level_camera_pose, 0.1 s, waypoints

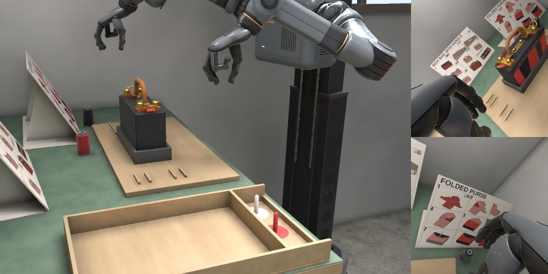R -318 203 1559, 1 100 0, -97 1 24, 52, tips 17 13 124, 27 81 124, 6 81 125, -13 40 66. L 49 231 1160, 1 100 0, 100 -1 3, 22, tips 17 -27 124, 25 -66 125, 6 -66 125, -13 -41 66. Base. Camera 519, 0 32 95, 100 -1 0
R420551640501600500403501524052t500500500i500500500m500500500r500500500 L512558540501600500600499503022t500500500i500500500m500500500r500500500 B500500500

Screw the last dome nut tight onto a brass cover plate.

R421551639501600500403501525051 L512558540501600500600499503023i500500499
